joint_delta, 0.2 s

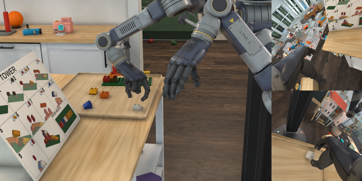R joints -45 96 122 78 -95 -96 -166, 408 -54 63, 0 -1 -100, -73 68 0, 44, tips 15 18 124, 24 76 125, 6 76 125, -10 40 66, -21 39 60. L joints 77 60 -51 131 50 -116 44, 369 346 231, 0 0 -100, -91 -42 -1, 96, tips 15 12 123, 21 -106 124, 4 -106 125, -13 -107 122, -28 -104 102. Torso joints 557. Base. Camera 714 1312 617, -20 -91 -36, -97 23 -4

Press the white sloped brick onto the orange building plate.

R502492503498507504494501t500500500i500500500m500500500r500500500l500500500 L501499500500500500499500
